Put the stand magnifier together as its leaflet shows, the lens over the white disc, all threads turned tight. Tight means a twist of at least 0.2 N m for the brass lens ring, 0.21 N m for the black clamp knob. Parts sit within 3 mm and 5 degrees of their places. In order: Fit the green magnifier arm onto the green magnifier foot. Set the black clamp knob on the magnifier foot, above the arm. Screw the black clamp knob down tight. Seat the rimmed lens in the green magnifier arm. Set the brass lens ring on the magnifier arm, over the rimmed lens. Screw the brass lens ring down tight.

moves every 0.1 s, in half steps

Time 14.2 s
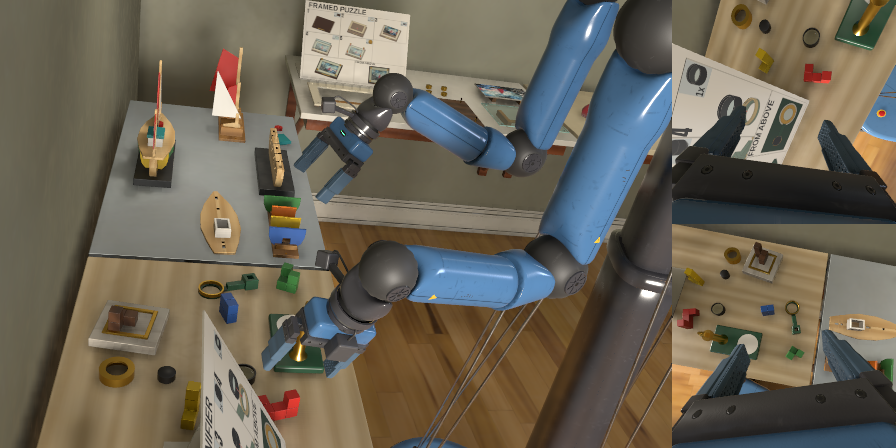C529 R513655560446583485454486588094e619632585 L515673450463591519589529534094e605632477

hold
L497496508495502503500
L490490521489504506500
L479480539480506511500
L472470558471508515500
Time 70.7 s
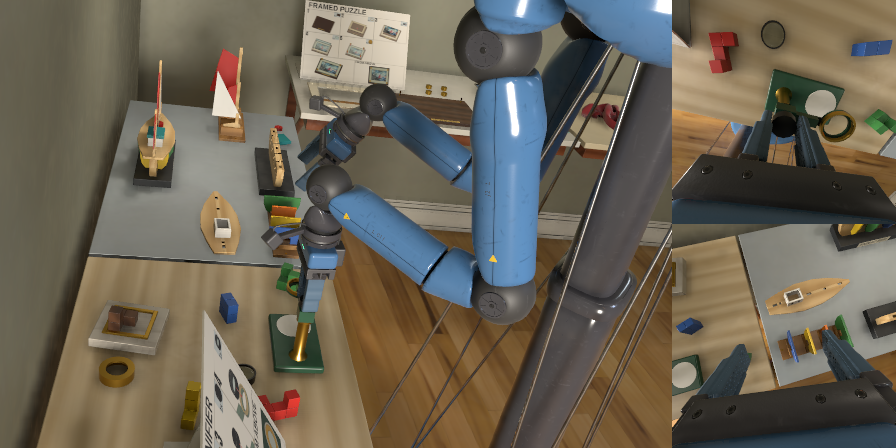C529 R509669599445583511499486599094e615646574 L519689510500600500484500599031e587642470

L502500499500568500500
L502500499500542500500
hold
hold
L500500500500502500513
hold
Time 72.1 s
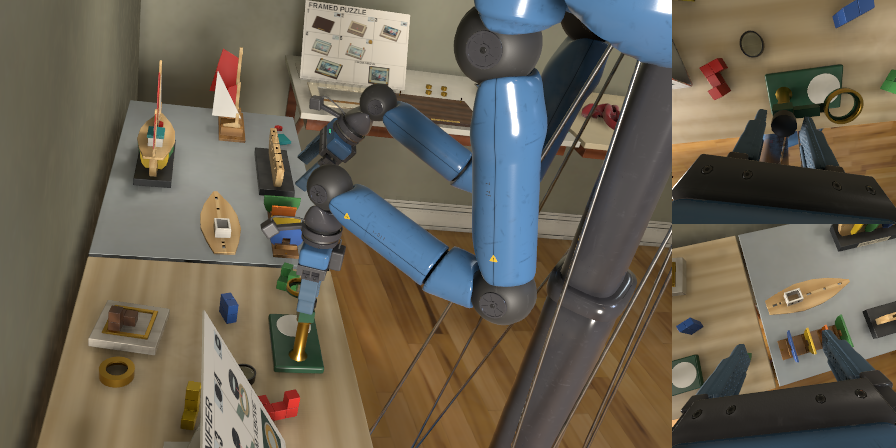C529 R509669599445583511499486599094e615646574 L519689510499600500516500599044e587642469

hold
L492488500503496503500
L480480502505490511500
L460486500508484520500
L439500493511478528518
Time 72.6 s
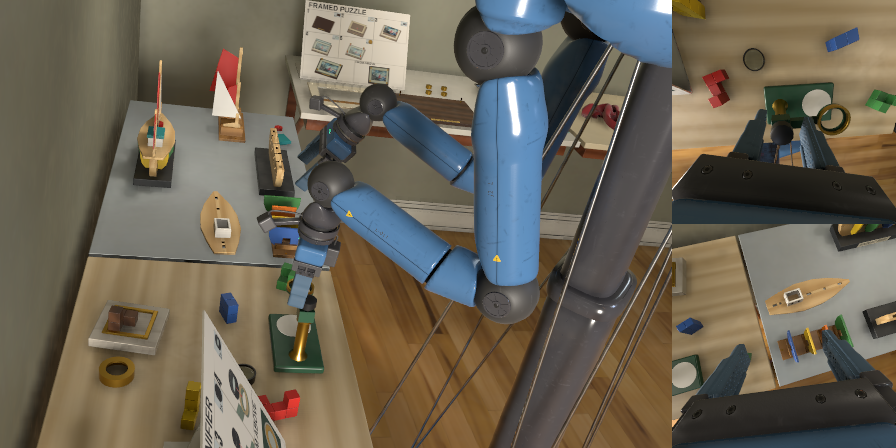C529 R509669599445583511499486599094e615646574 L512686510488599505507496600044e588642470

L425522475504476532500
L424542456493478533500
L436554442485482532500
L455562436480486529500
L480560450485484527500
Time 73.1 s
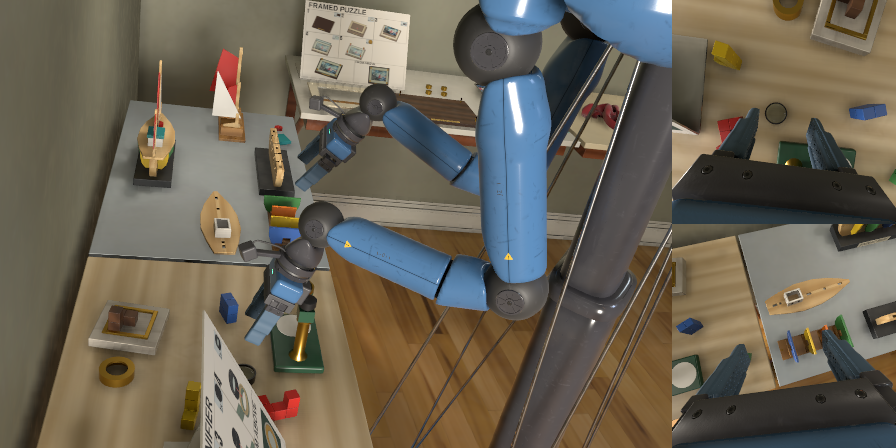C529 R509669599445583511499486599094e615646574 L495699497460591491489505599062e592641472

L499550469497484526500
L506538486504488520500
L503528497505492511500
L501514502
L501504502502500501500
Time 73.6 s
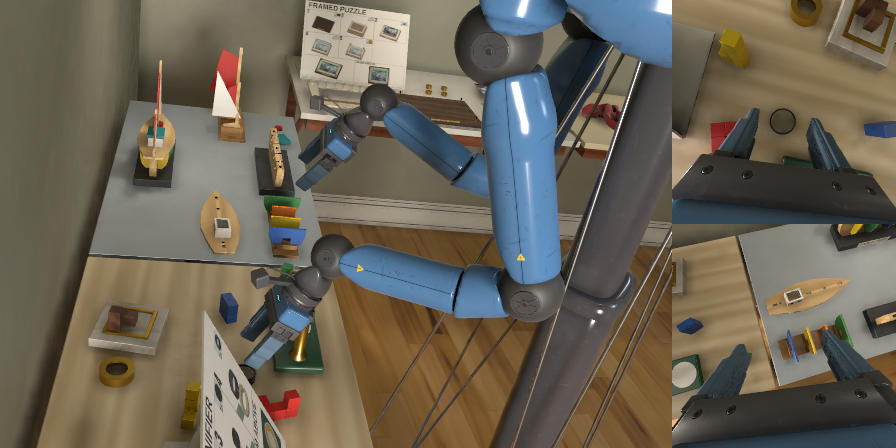C529 R509669599445583511499486599094e615646574 L496707494450586490481501598062e596639469

hold
hold
L496516499
L489532499
L487540500
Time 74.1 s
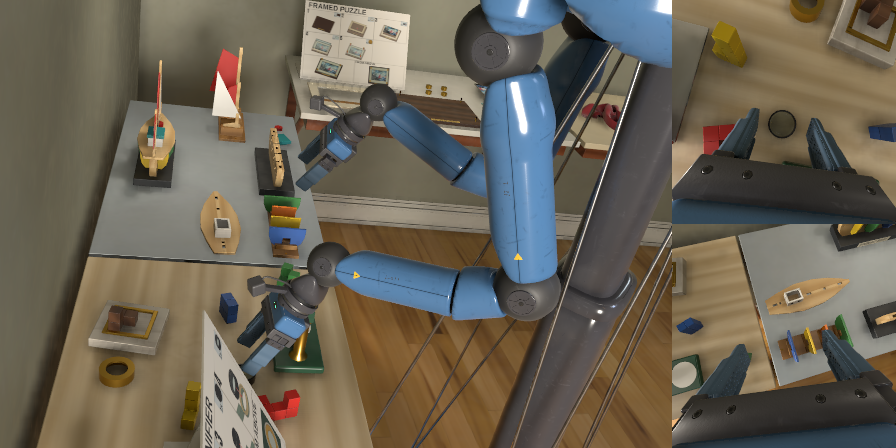C529 R509669599445583511499486599094e615646574 L494712494450586490481500598062e595639470

L487542500500500500489
L489536499
L493524498
L498512499
hold
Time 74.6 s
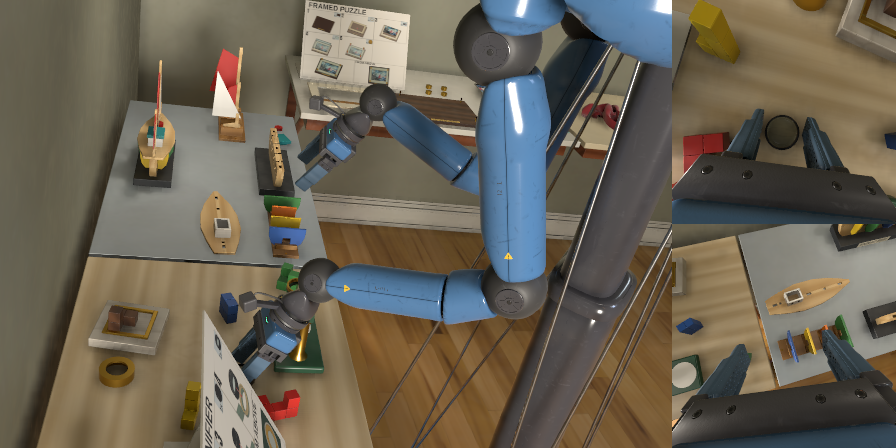C529 R509669599445583511499486599094e615646574 L492719494450586490481500598051e592641473

hold
L502500499500500500460
L502500499500500500460
L500500500499500498490
L500500500499500498490
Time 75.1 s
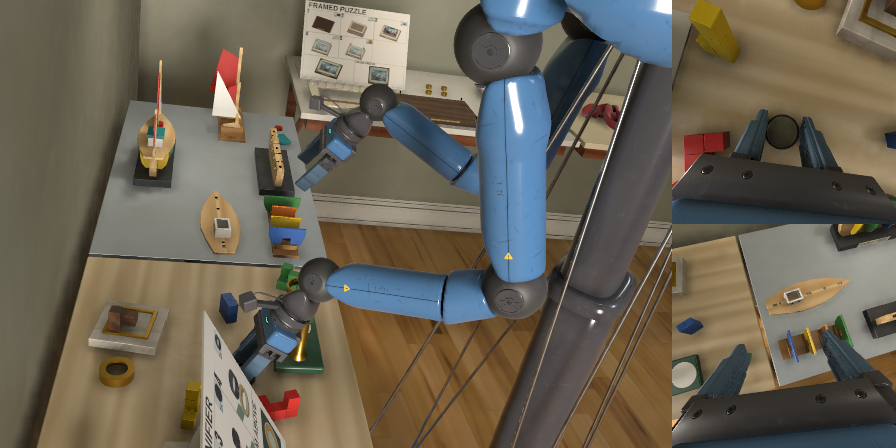C529 R509669599445583511499486599094e615646574 L492719494451586490481500598042e592641473

L500500500500500500490
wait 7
L500502500
hold
hold
L490486501495504497500
L478468505489508493500
L467446516488518487500
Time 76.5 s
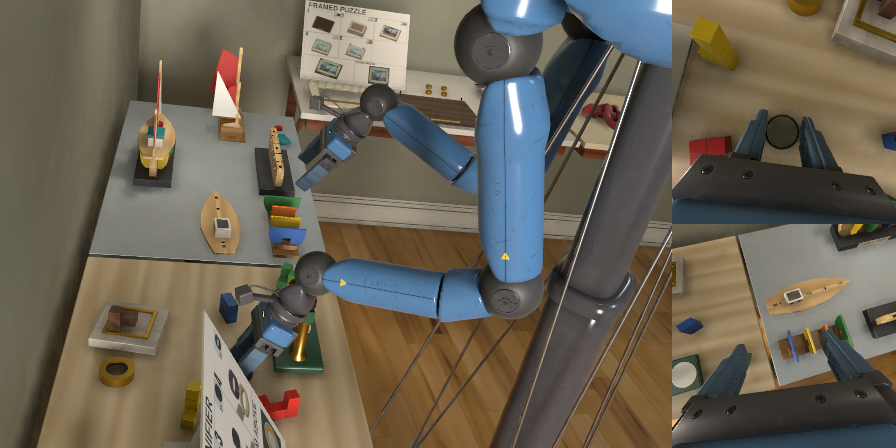C529 R509669599445583511499486599094e615646574 L490716495452587488484504599042e590642473

L468428531487526485500
L490416551495528489500
L519414569505526496500
L548420575511522503500
L569428575514516506500
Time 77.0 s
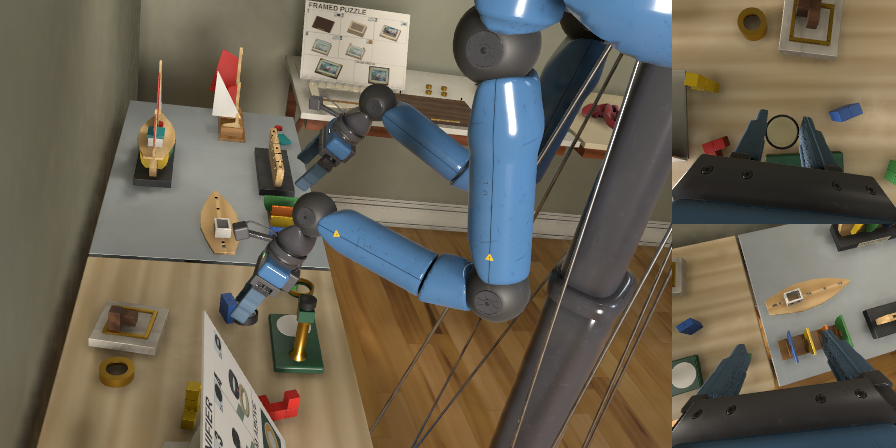C529 R509669600445583511499486599094e615646575 L491694510456590498508506599042e586642470

L582442575514512506500
L586456576512510507500
L582478569508510506500
L574498557502508506500
L551514537
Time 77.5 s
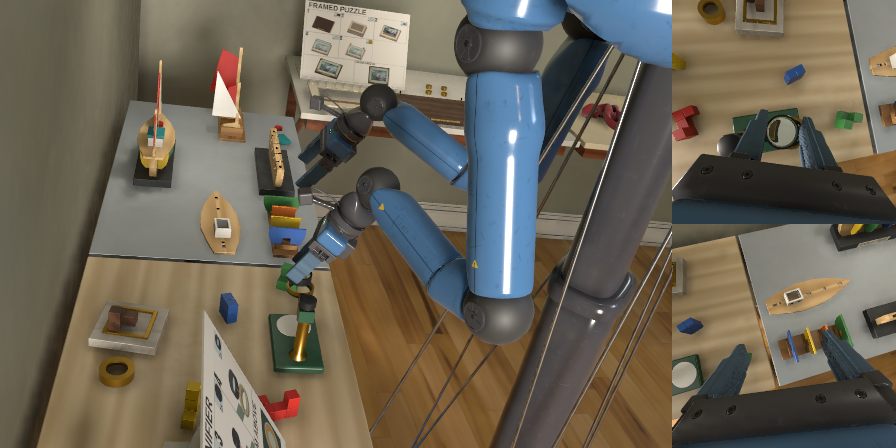C529 R509669599445583511499486599094e615646574 L513684529450586509518500598042e579639452

L527522519500502500500
L511518507
hold
hold
hold
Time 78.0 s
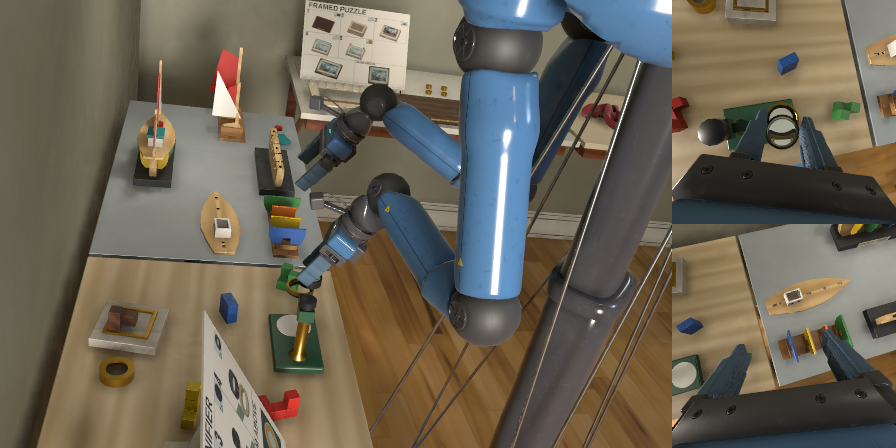C529 R509669599445583511499486599094e615646575 L517687531450586510519500598042e576639451

hold
L496502499
L494502500
L492502502
L492504502
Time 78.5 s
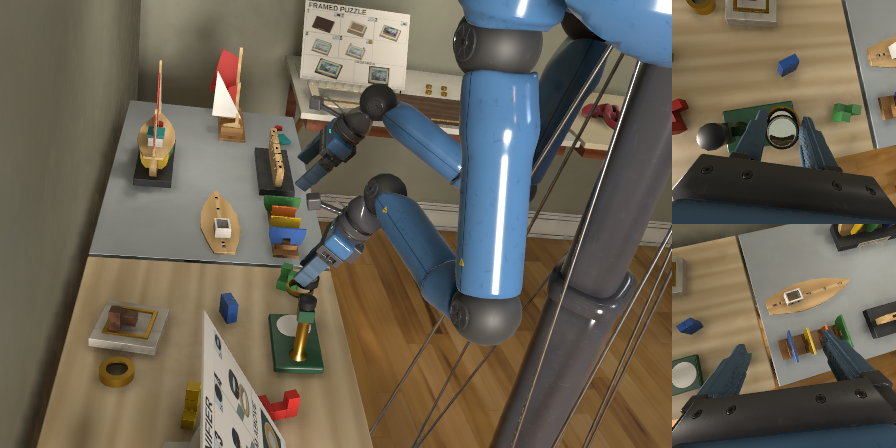C529 R509669599445583511499486599094e615646574 L515688531450586510519500598042e576640452

L492504500
L492504500
L492504500
L492504500
L494506502
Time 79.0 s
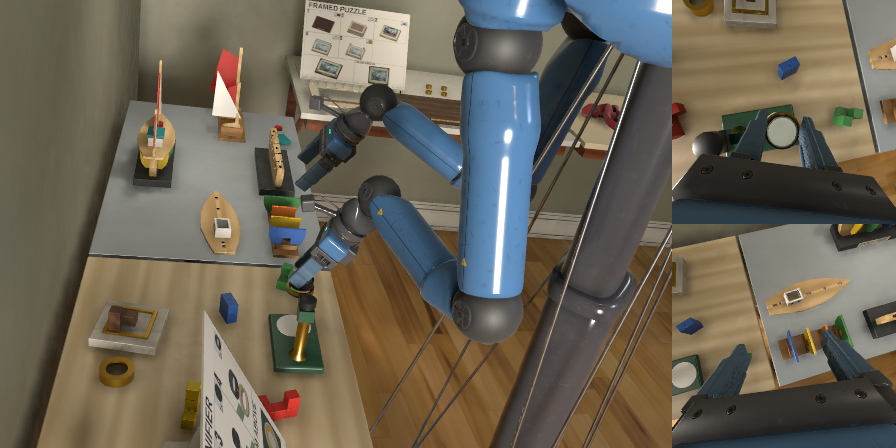C529 R509669599445583511499486599094e615646574 L513690531450586510519500598042e577640454

L498506501
L500508500
L501508498
L502508499
L500508500
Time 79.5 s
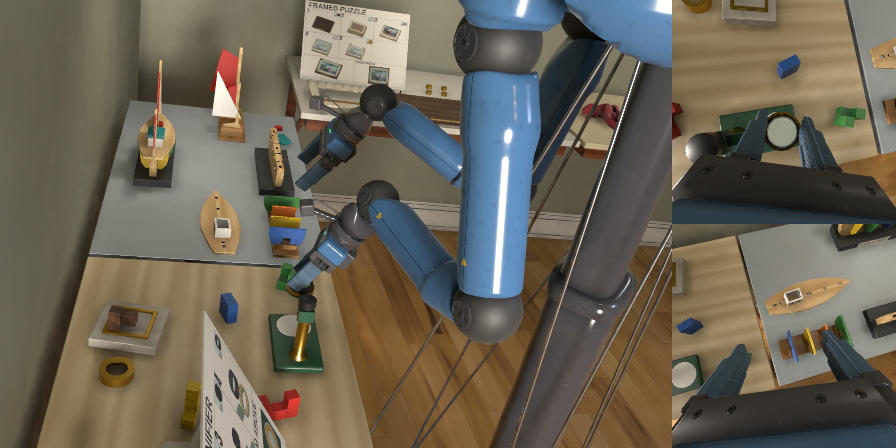C529 R509669599445583511499486599094e615646574 L513692532450586510519500598042e577640454

L500506500
hold
hold
L500502500500500500513
L500500500
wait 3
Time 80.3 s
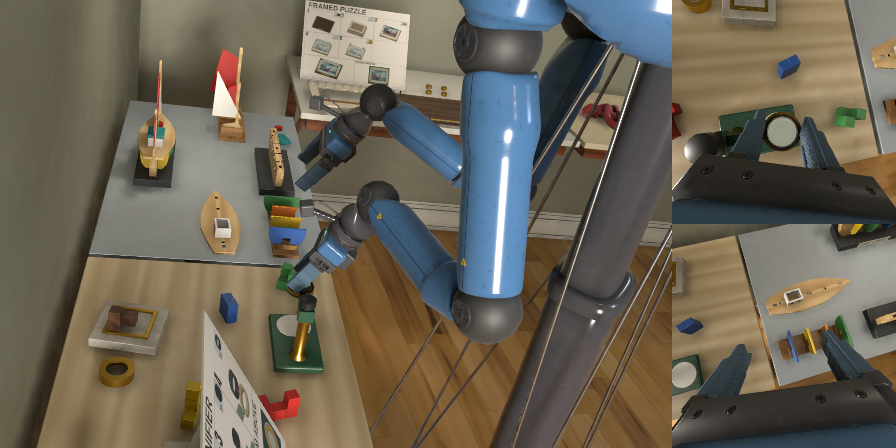C529 R509669599445583511499486599094e615646574 L513692532450586510519500598053e577640454

hold
L500498500
hold
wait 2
L502480501502498499500
L504458505506492498500
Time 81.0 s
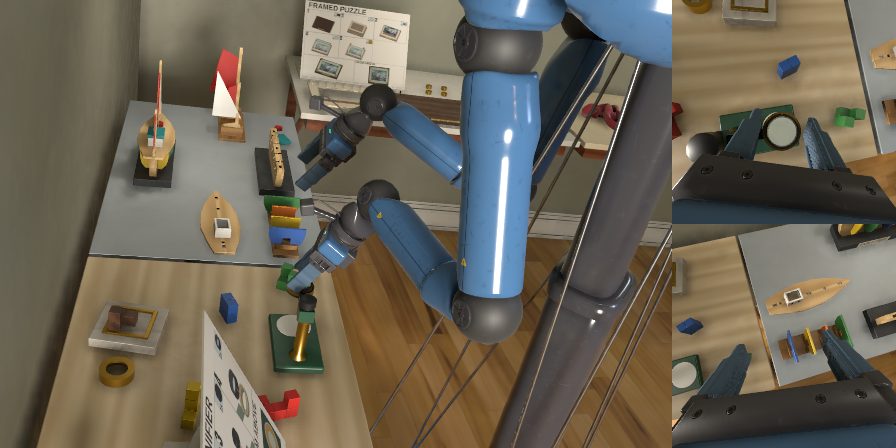C529 R509669599445583511499486599094e615646574 L513690532450586510518499598055e577640454

L494442514517478495500
L478434523529462493500
L464442526537450491500
L453456523541442490500
L448468514542438487500
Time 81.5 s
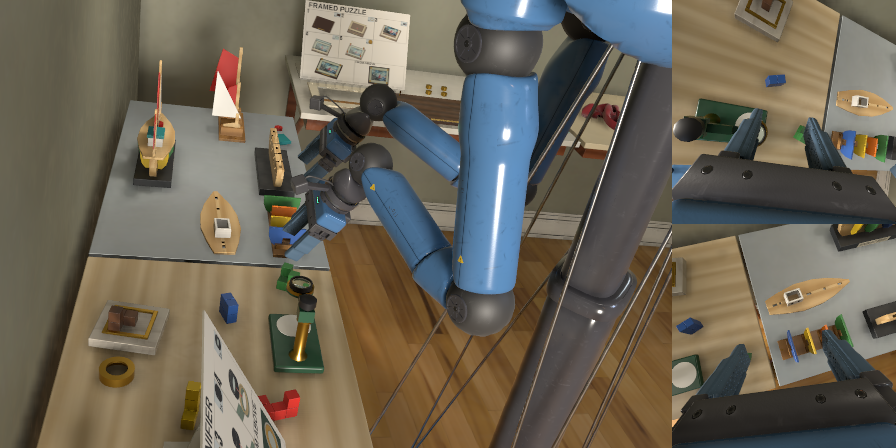C529 R509669599445583511499486599094e615646574 L506675537451586516479471593055e577643463

L447476504540436488500
L446484494539436490500
L448492487539436490522
L447496478536434489500
L447500470536434489500
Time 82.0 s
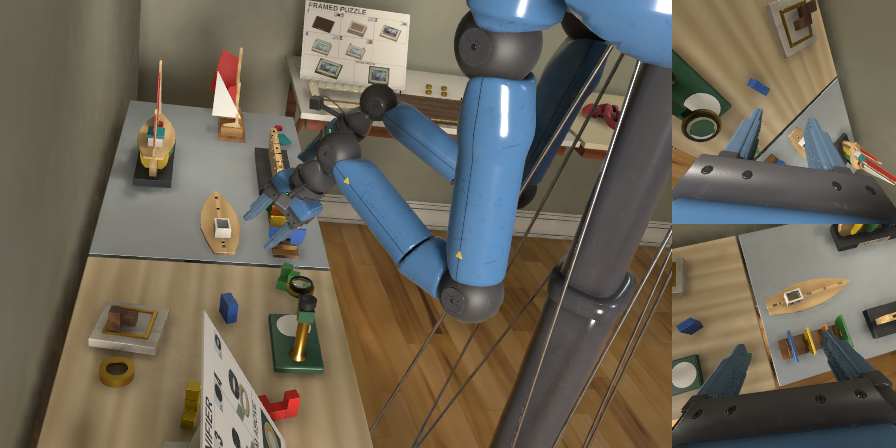C529 R509669599445583511499486599094e615646574 L491671535451585518428449547055e575645472

L447504464534434489500
L449508457533432490500
L452510452533432492500
L453512448533432492500
L453516443531432493500
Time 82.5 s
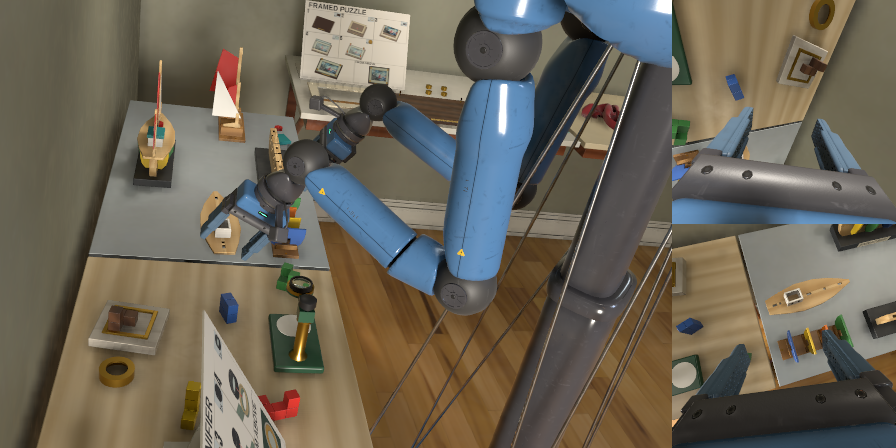C529 R509669599445583511499486599094e615646574 L477674523449585513415453476077e574645478

L454518439531430493500
L456520438531430493500
L458522438531432491500
L460524437531432491500
L460524437529430491500
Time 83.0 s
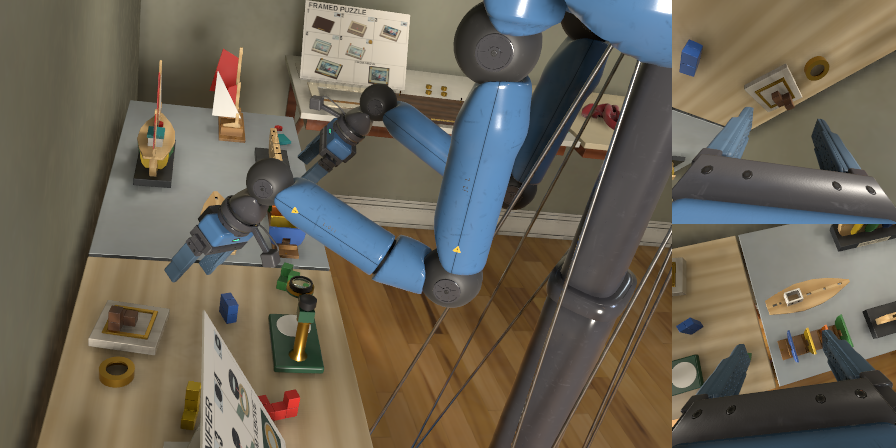C529 R509669599445583511499486599094e615646574 L464680505450587505450476417077e569646482

L462526438529430491500
L464528442527430492500
L465528448526430490500
L466530452526430488500
L468532457525428486500
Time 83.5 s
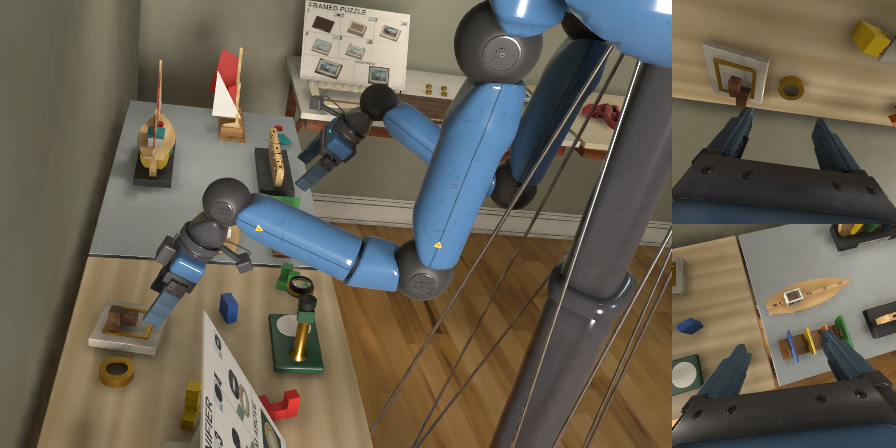C529 R509669599445583511499486599094e615646574 L454688490459591497514503401077e557646484

L471532465524428484500
L471532473522430483500
L471534480521430481500
L474536489518430478500
L475536499516430476500
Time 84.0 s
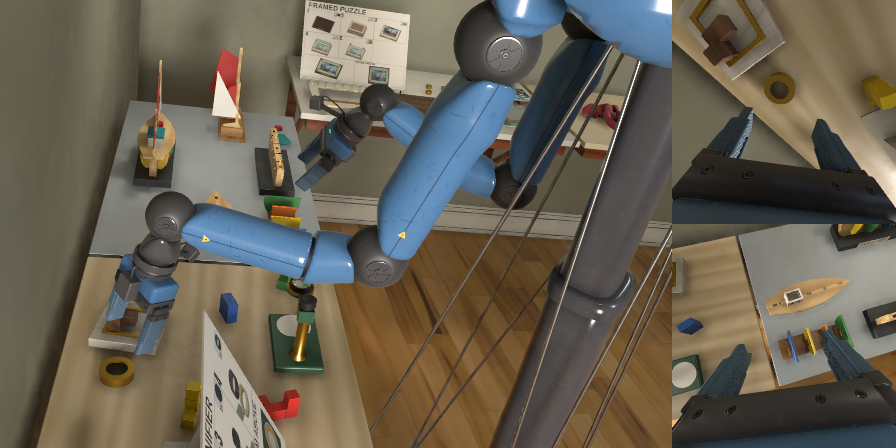C529 R509669599445583511499486599094e615646574 L446698483479598495575513435077e538643484

L478536509513436475500
L481536514511446476500
L488532514507464483500
L495526510505480490500
L499514504503490495500
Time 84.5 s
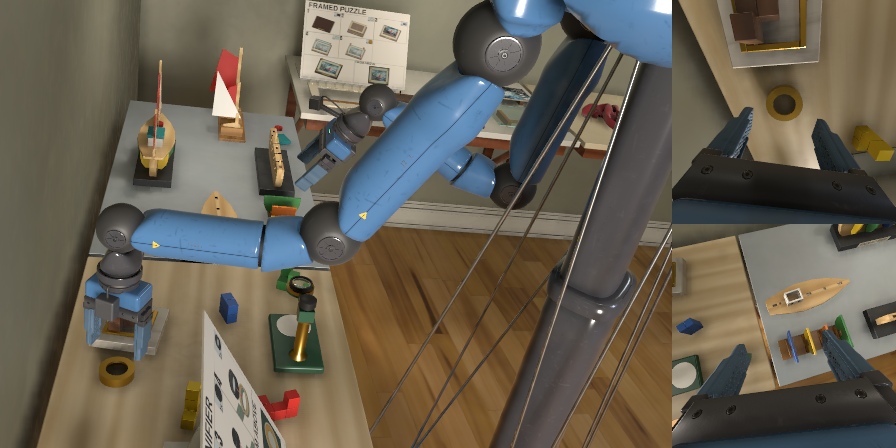C529 R509669599445583511499486599094e615646574 L441708486500600499597500474077e521636485

L501504502
hold
hold
L500516500
L501534502
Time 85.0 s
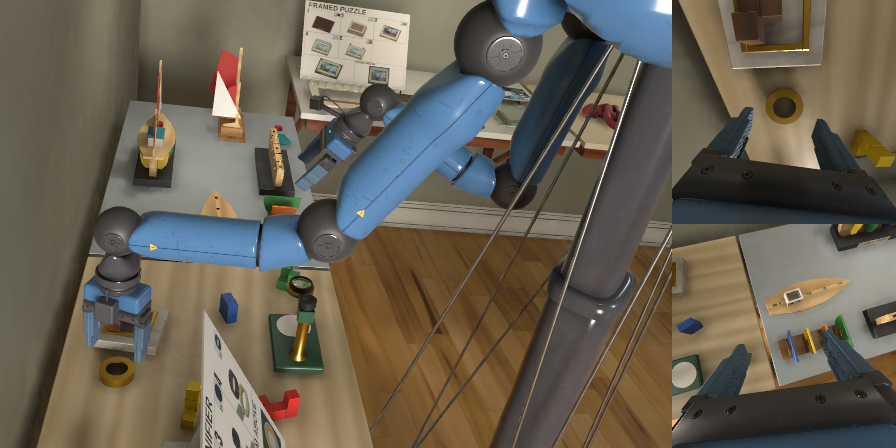C529 R509669599445583511499486599094e615646574 L441710486500600500597500476077e520635485

L501542502501500502500
L501542502501500502490
L502536499
L500526500
L500512500
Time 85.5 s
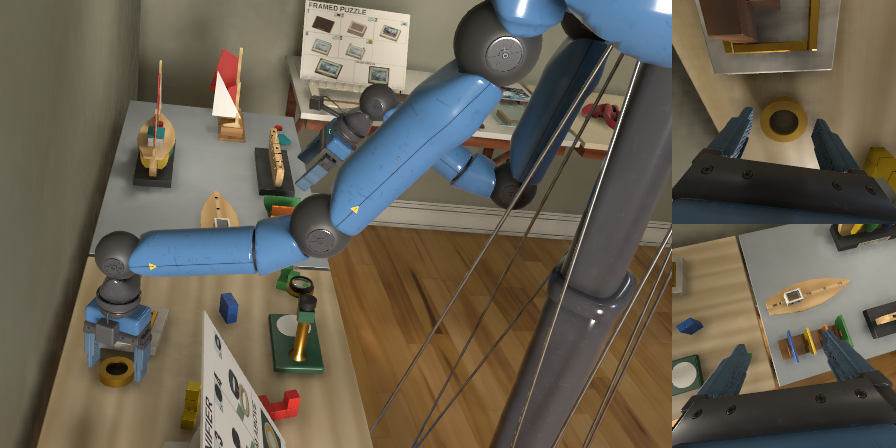C529 R509669599445583511499486599094e615646574 L441720486500600500597500476070e517634485

hold
hold
L500500500500502500460
L500500500500502500460
L500500500500500500490
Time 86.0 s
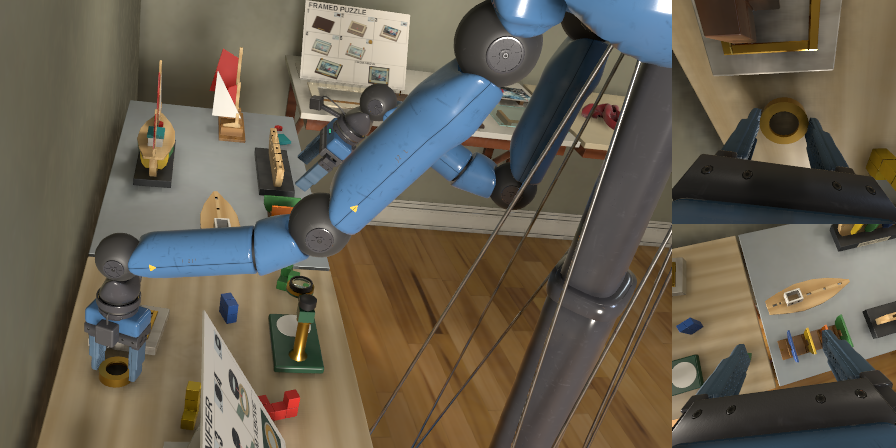C529 R509669599445583511499486599094e615646574 L441720486500600500597500475058e516634485

L500500500500500500490
L500500500500500500490
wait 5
L508486493499498504500
L517472487500494508500
L534464481500488513500
L549460481501484518500
